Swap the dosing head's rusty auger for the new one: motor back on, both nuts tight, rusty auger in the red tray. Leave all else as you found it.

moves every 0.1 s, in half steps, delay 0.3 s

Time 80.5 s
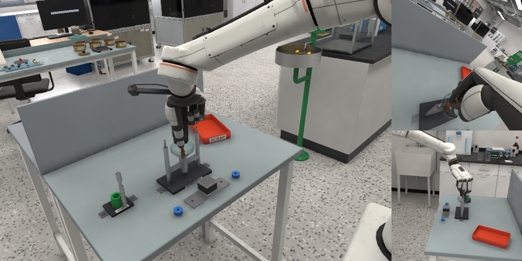C528 R483608441500600500498500600001t521553676i534573678m508579679r486558584l470558576e580511371

R503456499t501514495i498495498m500491495
R503450499t501515495i498494498m499490495r499502499
R502444501t501516495m499489495
R502442501i498493497r500501499
R502432501m500488494
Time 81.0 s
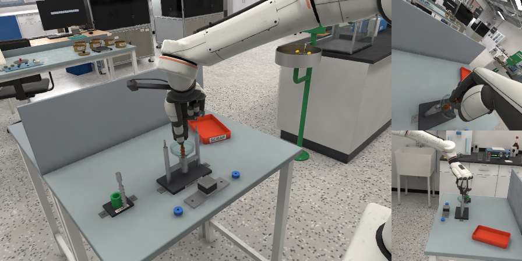C528 R483604441500600500499500600001t522554676i534573678m509580679r486560580l469559572e581510370

R503420499
R503402499t500517494
R504402505500502500500
R515418532504512505500
R525444563508524513500
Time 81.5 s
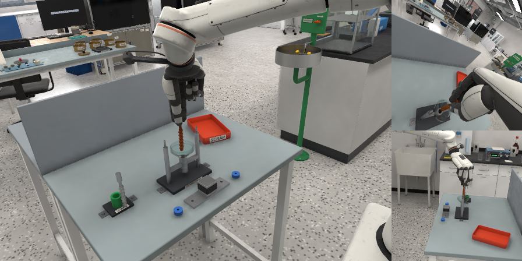C528 R483588441499600500498500600000t522554676i533572677m509580679r486561579l469559572e584509369

R534476588513536521500
R538506601518544524500
R540534602519546525500
R537552595518546524500
R534564588518546524500i499494498m499487494
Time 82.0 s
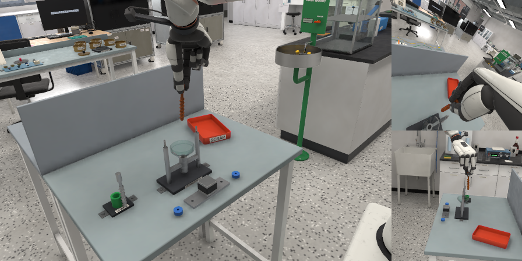C528 R487569453491599506515495599000t521554676i533572677m509580679r486561579l469559572e586508370

R532572585519546525500
R530576581518546524500
R530576583518546524500t500516494i498493497
R530576583519546522500
R528574580519546522500
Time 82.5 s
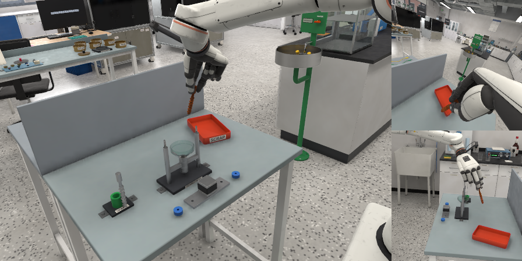C528 R495583480476592529557489582000t522555676i534571677m509580679r486561579l469559572e582511377

R526574578518544524500
R524568572517540521500
R519548554512530515500t499516495i498496499m499488494
R512530532508518510500
R507512512
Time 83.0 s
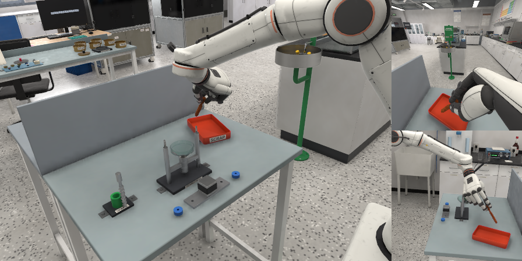C528 R502603504474580554587495549000t522555676i533569676m509580679r486561579l469559572e570521390

R503502502502502501500
hold
hold
R502516497t499514495i499497498
R502532494t499512496i500498499m499489495
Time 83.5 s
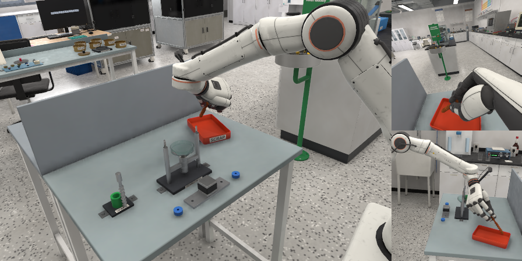C528 R505610513476574563594500535000t521555676i533569677m509580679r486561579l469559572e565528396

R502540494t499510497i500499500m499490496
R502536494t499509497
R503532495t498508498m500491496
R502522497t498508498i499499500
R504514493t498507498
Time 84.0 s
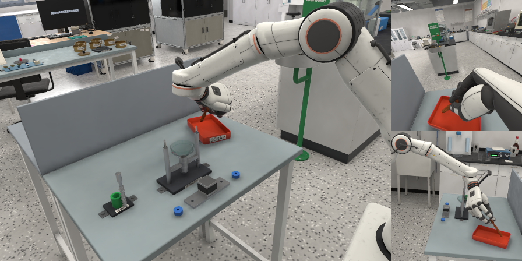C528 R505616512477574563594500535000t521555676i533570677m508580679r486561579l469559572e564529397

R506514487m500492496
R507516483i500501500
R508520481
R508524481
R510526482
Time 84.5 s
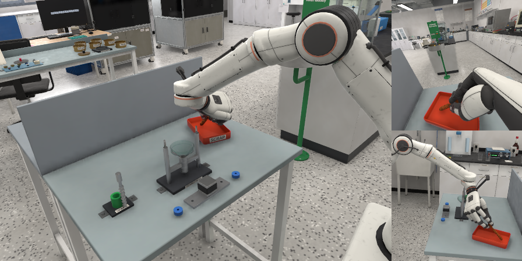C528 R506622510477574563594500535000t520554677i533569678m508580679r486561579l469559572e563531397

R507528486
R507530486t501507498
R505528489
R506524492
R504520493
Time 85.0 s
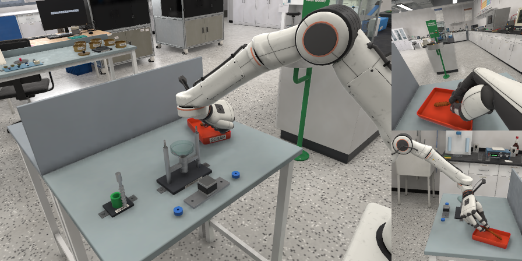C528 R507629506476574563594500535000t519554677i533570677m509581680r486561579l469559572e562530397

R503516495
R506520495
R507522493
hold
hold
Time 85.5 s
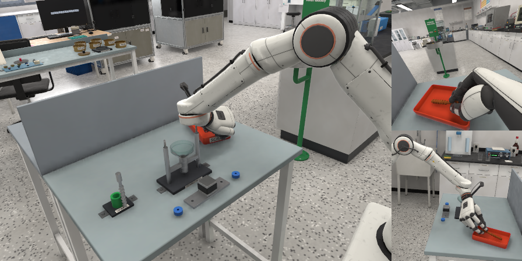C528 R508633505476573564594501535001t520553677i533570678m509581680r486561579l469559572e561531397

R508514496489498498500
R508508498481498499500
R503496502483500503500
R502494501485500504500
R504506498
R504504498
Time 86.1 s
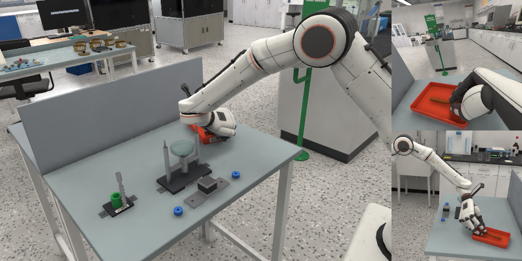C528 R508636504475577559594503535002t520553677i533570678m509581680r486561579l469559572e562531397

hold
R503500499
hold
hold
Rt501506498m500493497
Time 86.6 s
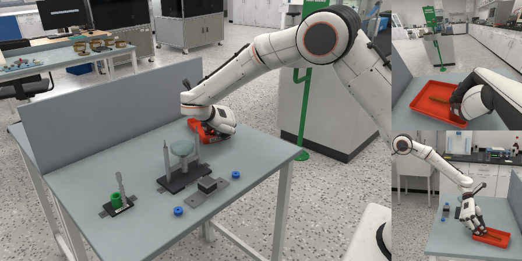C528 R508636504474580554593507535002t520552677i533570678m509581680r486561579l469559572e563530398

Rt500502499m500498499
R501498498t500499500m500501500
R501496498i500502500m500502500
Rt500499500i500503500m500502500
Rt500496500i500509501m500504500r500499502l500499502
R500496500t501492500i501517502m500508499r501495505l501496504
R501492498t501488500i501517501m500512499r500497508l500499506
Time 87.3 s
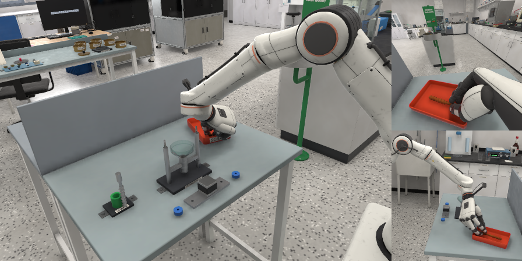C528 R508636504474580554593507535004t520551677i533570677m509582679r486561579l469559572e563530398

R501474496t501490500i501515500r500499505l501499504
R500452493r500500503l501499508
R496424485500498500500r500500503
R492406473499492497500
R486398459500474490500r500500503
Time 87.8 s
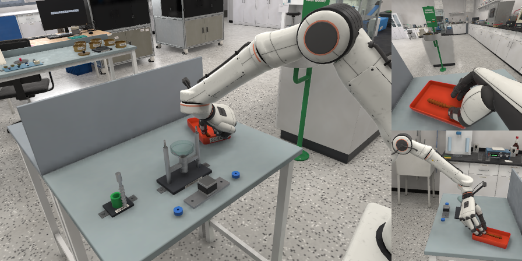C528 R508633504474580554593507535032t521539677i534590679m509594679r486557587l469557578e564529397

R483404450500456483500r500500503
R481412443501448481500t500501500r500500503
R477418438501446481500
R470428434501446481500
R462440431501446481500r500500501
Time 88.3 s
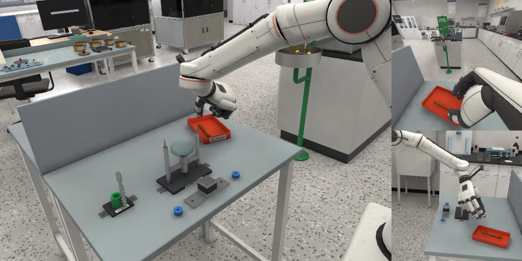C528 R505610495470582548585501552037t521537677i534595678m509596679r486557591l470555584e574518386

R456456426499446480500
R449468422499446480500
R441480419500446483500
R438492417500446483500
R436496416500446483500
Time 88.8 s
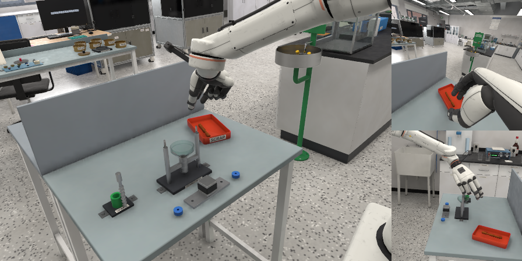C528 R495592476466588532548487587036t521538677i534595678m509596679r486557594l470555584e588508373

R435498415498446482500
R431496412498446482500
R430496414498446482500
R430498414498446482500
R432498415498446484500
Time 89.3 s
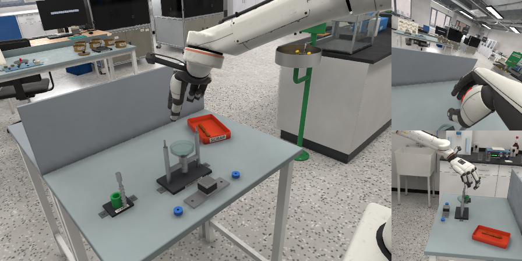C528 R478590452472595515496483598036t521538677i534595678m509596679r486557594l470555584e592506368

R431498412497446483500
R432498415498446482500
R430502414498444482500
R437510421497448483500
R450530435496460488500
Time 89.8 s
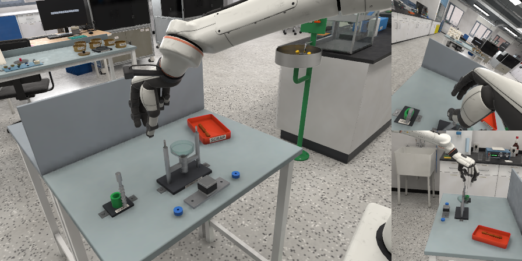C528 R459590428485599504447488584036t521538677i534595678m509596679r486557594l470555584e586508367

R463550451497472493500
R481556475497486498500
R494550491
R501530498
R503510499
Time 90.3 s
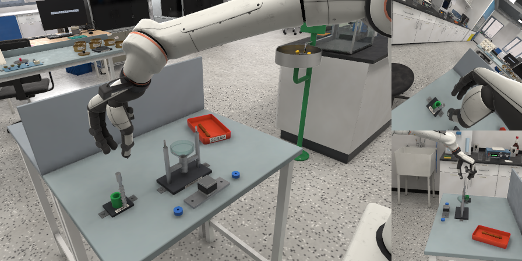C528 R445596409500600501416499554036t521538677i534595678m509596679r486557594l470555584e574513368

hold
hold
R502512501t500504500i500496500m500496500
R501526503t500506500i500494500m500494500
R501534503t500506499i500493499m500494499
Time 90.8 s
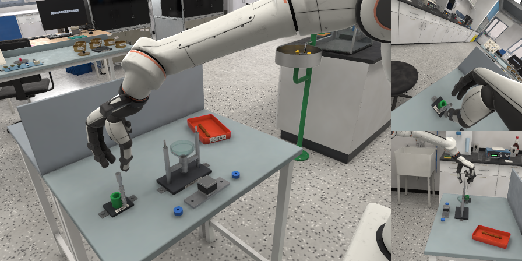C528 R443603407500600500415500553036t521538677i534595678m509596679r486557594l470555584e571514369

R502530501t500506499i500493499m500493499
R504528501i500494500m500494500
R504526501t500503500m500495500
R503516499t500502500i500495500m500495500
Rt500503501i500494500m500495500
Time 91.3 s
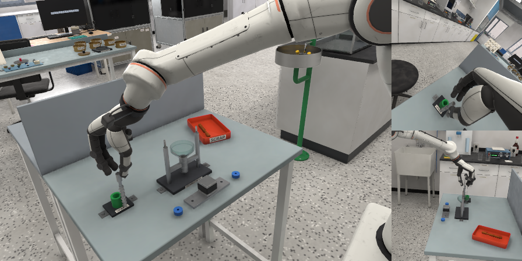C528 R443610408500600500415500553021t522545676i534587678m509588678r486557594l470555584e569515369

Rt500503500i500494500m500495500
Rt500504500i500494500m500495500
Rt500505500i499495500m500494500
Rt500504499i499499499m500498499
Rt500508497i499498498m499497497r500501497l500501498
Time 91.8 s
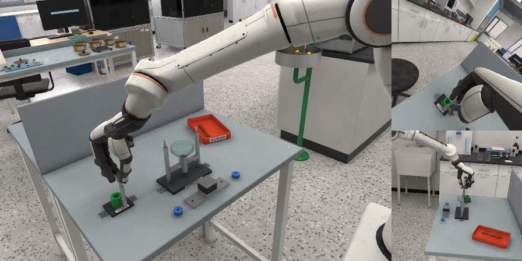C528 R443614408500600500415500553008t522549677i534578678m509580678r486557594l470555584e569516369

Rt500511496i499497498m499496496r500500496l501501496
Rt500509497r500500496
Rt500509498i499496499m500494498r500500496l501501496
Rr500500496l501501497
Rr500501496l500501497
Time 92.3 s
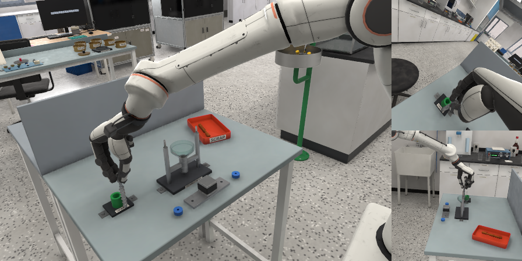C528 R443614408500600500415500553003t522553676i533575677m509579678r486558591l470556582e569516369

Rr499501496l500501497
hold
R502494501t499509497m500493497r500501496l500501497
R502478501
R503462499r500501497l500501497
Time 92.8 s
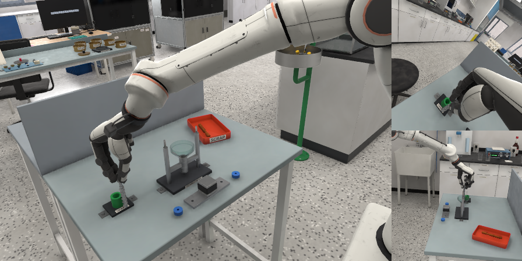C528 R443614408500600500415500553002t522553677i533575678m509579678r486558585l470558577e569516369

R504448501r499502498
R504440501
R505420503t499511496m499492496r499502499
R510402507500504500500t499513496i499495498
R529398522500520500500m499491496
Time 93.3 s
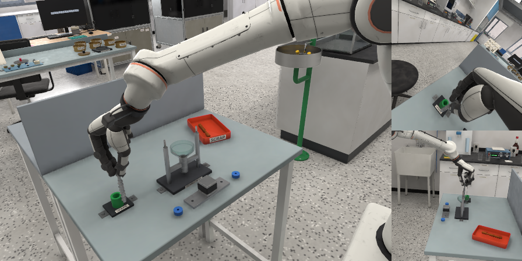C528 R443607408500600500415500553002t522553676i533574678m509578678r486559580l469560572e570515369

R547404537500538500500
R563416550500550500500
R570426557503556499500
R577438564503558499500
R582454568502558497500
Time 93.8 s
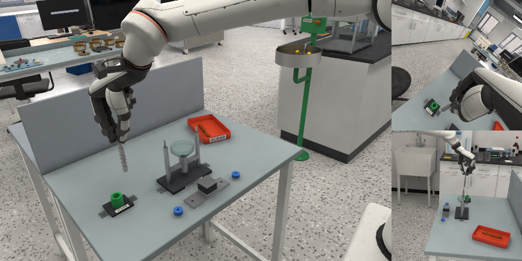C528 R448584412499600500424499565002t522553676i533574677m509578678r485561579l469560572e577511367

R588472574502558497500
R588492574502556497500
R582514568502552497500
R568534556502544497500
R542558534502526497500
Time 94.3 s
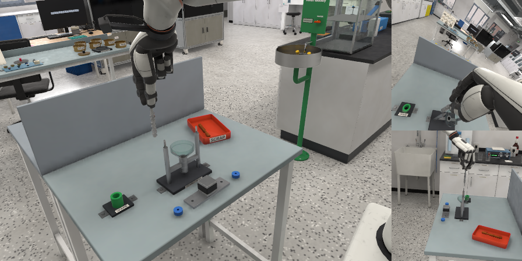C528 R469569429498600501468498595001t522553676i533574677m509578678r485561579l469560572e585508367

R518576512
R506574502
R503554499
R504528501
hold
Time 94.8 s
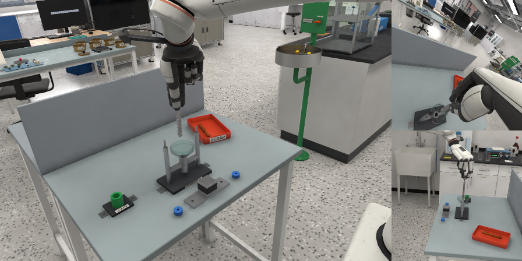C528 R483580441499600502498498600001t522553676i533574677m509578678r485561579l469560572e585508369

Ri499497499m500490495
hold
R503498499
R503502499
R503506499
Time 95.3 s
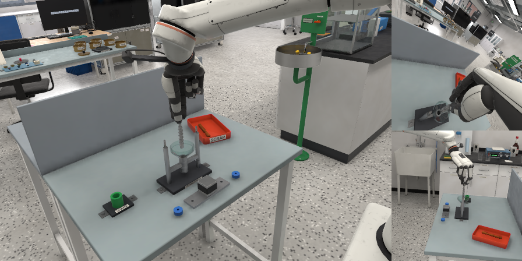C528 R483588441500600503498497600002t522553676i533574677m509578678r485561579l469560572e584509369

R503508499
R503508499
R503508499
R503508499
R503508499
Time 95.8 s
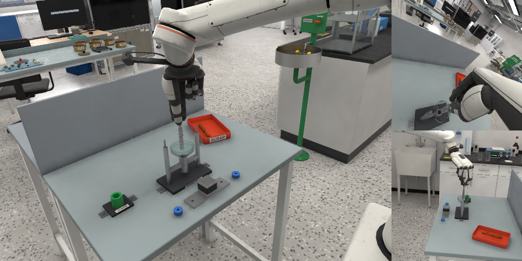C528 R483590441500600503498497600002t522553676i533574677m509578678r485561579l469560572e584509369

R503508499
R503508499
R503508499
R503506499
R503508499
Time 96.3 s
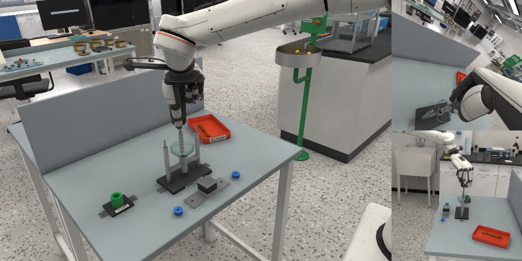C528 R483593441500600503498497600002t522553676i533574677m509578678r485561579l469560572e583509369

R503508499
R503508499
R504508501
R504508501
R503508499
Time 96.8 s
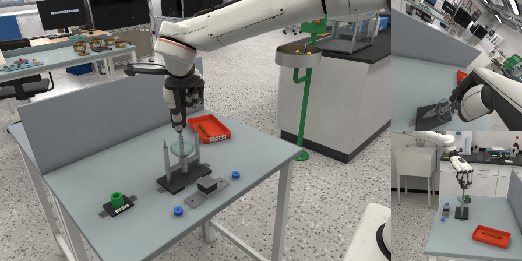C528 R483596441500600503498497600002t522553676i533574677m509578678r485561579l469560572e583509369

R503508499
R503508499
R503506499
R503508499
R503508499
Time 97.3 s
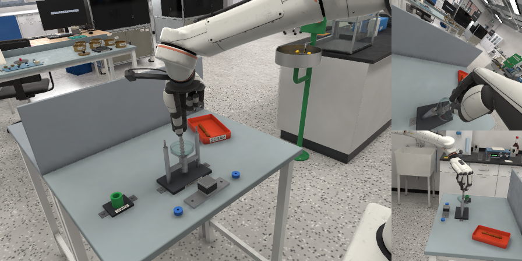C528 R483599441500600503498497600002t522553676i533574677m509578678r485561579l469560572e582510370

R503508499t498513495i500498499m499489494
R503508499
R503508499
R503508499
R503506499
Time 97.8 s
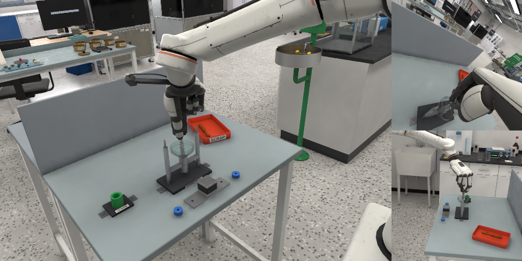C528 R483601441500600503498497600002t522553676i534574677m509578678r485561579l469560572e582510370

R503506499
R503508499
R503508499
R503508499
R503508499
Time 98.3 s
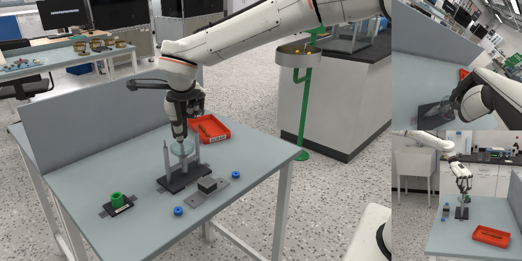C528 R483604441500600503498497600002t522553676i534574677m509578678r485561579l469560572e581510370

R503508499
R503508499
R503508499
R503508499
R503508499
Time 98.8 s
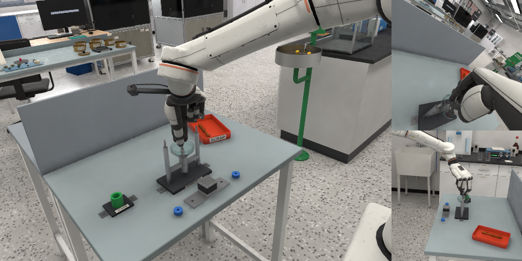C528 R483607441500600503498497600002t522553676i534574677m509578678r485561579l469560572e580510370

R503510499
R503498499
hold
hold
R503498499
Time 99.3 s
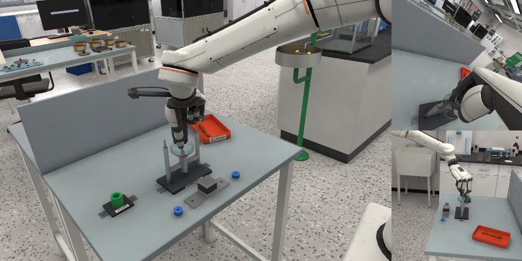C528 R483609441499600503498497600001t522553676i534574677m509578677r485561579l469560572e580511371

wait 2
Rt498509497i499499500m499491496
R503496499t499503499i500499500m500497499
Rt500499500i500501500m500501500
R503496499t500499500m500501500
R503494499t500499500i500502500m500502500
R503490499t500498500i500503500m500502500
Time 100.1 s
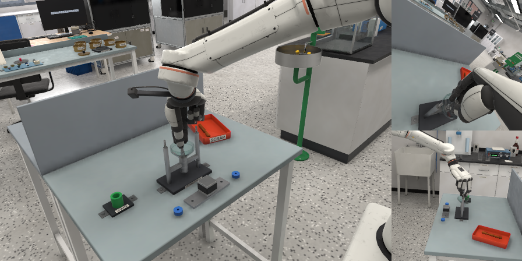C528 R483609441500600503498497600002t522553676i534574678m509578678r485561579l469560572e580511371

R503472499t500494500i500508500m500507499r500499502l500499502
R503452499t500489500i500516500m500512499
R508432496t500484500i500519500m500515500r500497508l501497507
R517424485501504503500t500482501i500519501m500516501r500498506l502496506
R544446457504522512500t500482501i500518501m500516501l501498507
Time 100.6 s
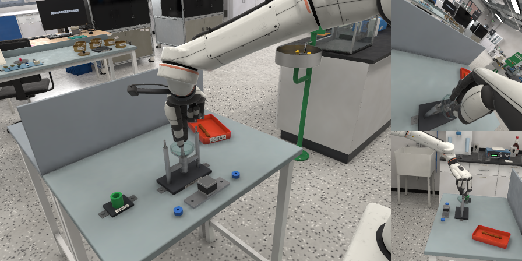C528 R483606441500600503498497600011t522549676i534579677m509583678r485561580l469559572e581510370

R568480432509540523500m500512500r500500503l501500505
R581508420511550530500t500495500r500500503
R577526422511552530500r500500503l501500503
R563550436510552528500r500500503
R545570455508550527500i500501500r500500503
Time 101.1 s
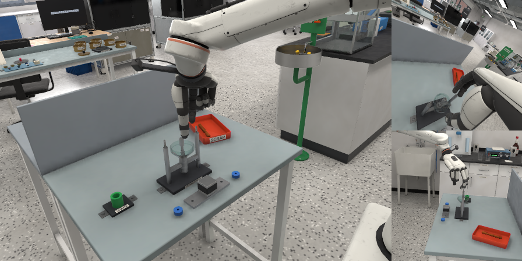C528 R491592433491599507514494599063t522523677i534608678m509608678r486558588l469556582e593506364

R525594474508550527500
R511606488508548524500r500499502
R505592496506538519500
R503562499504526512500
R503528499500512507500
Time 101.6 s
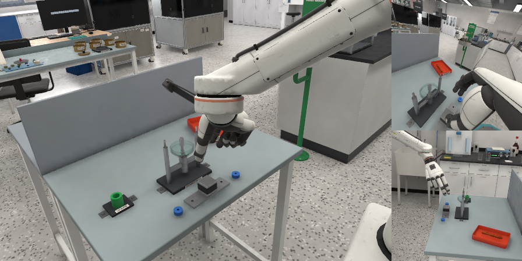C528 R504606419470591527560496580066t522523677i534610678m509610678r486558593l470556585e598505360

R503506499
hold
hold
R501514503t500503500i500497500m500497500
R498532506500498500500t500506500i500494500m500495500
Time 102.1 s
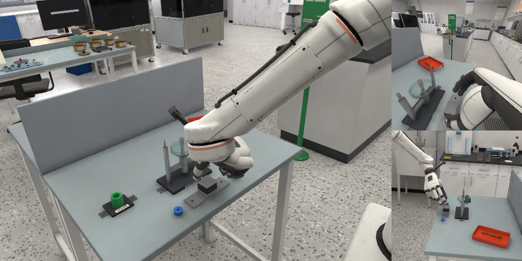C528 R504621419467586538576500566066t522523677i534610678m509610678r486557594l470556585e586507360

R497542508m500495500
R497540508500498500500t499505500i500494500m500495500
R499540509500498500500t499505500i500494500m500495500
R500534507t500505500i500494500m500495500
R502520504t500505500i500494500m500495500
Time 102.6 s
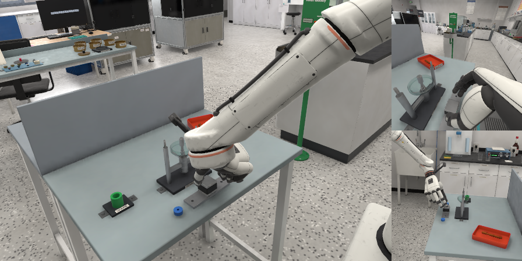C528 R503627419467587537575500566056t522527677i534605678m509606678r486557594l470556585e582509361

Rt500505500i500494500m500495500
Rt500505500i500494500m500495500
Rt500500499i500499500m500495500
Rm500495500
Rt501514497i499492498m499496498r500500498l500500498
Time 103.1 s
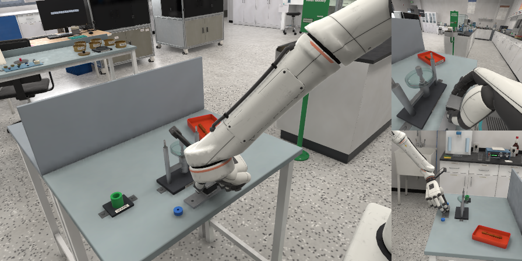C528 R502634421466587537574500567041t521534677i534596678m509597678r486557594l470556585e577511362

Rt502527494i498487497m499492497r500500496l500500496
Rt503536490i498484495m499488494r500500496l501500496
Rt503533490i497483495m499486494r500500496l501501496
Rr500500496l501501496
Rr500501496
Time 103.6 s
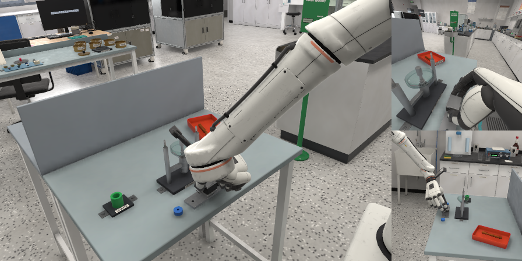C528 R502634421467587537574500567037t521536676i534593678m509594678r486557592l470556583e577511362

Rt504532491r500501496l500501497
Ri498482495r500501496l500501497
hold
R502496501r500501497l500501497
R502488501
